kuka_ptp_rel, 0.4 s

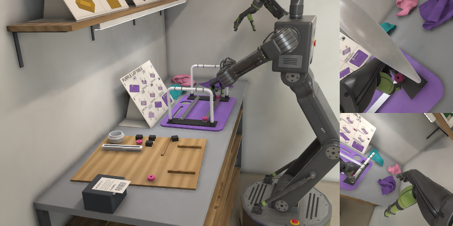R joints 52 79 -7 129 -94 103 -139, 353 -346 410, -1 0 -100, 100 -1 -1, 96, tips 15 -12 123, 21 106 124, 4 106 125, -13 107 122, -28 104 102. L joints 55 0 -83 81 26 -80 72, 450 -118 44, -12 1 -99, -98 16 13, 14, tips 14 -27 124, 15 -68 125, 7 -44 69, -10 -42 62, -22 -41 55. Torso joints 465. Base. Camera -176 1846 742, 41 -84 -36, -91 -42 -5

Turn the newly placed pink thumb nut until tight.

R: PTP_REL {A1 0.09, A2 -0.03, A3 -0.04, A4 0.04, A5 0.01, A6 0.06, A7 0.05}
L: PTP_REL {A1 0.00, A2 0.04, A3 0.00, A4 0.07, A5 -0.01, A6 -0.02, A7 0.02}
L: GRIP(0.0)
L: SET_thumb({thumb_x -4.8, thumb_y -6.7, thumb_z -1.4})
L: SET_index({index_x 1.8, index_y 6.5, index_z -1.8})
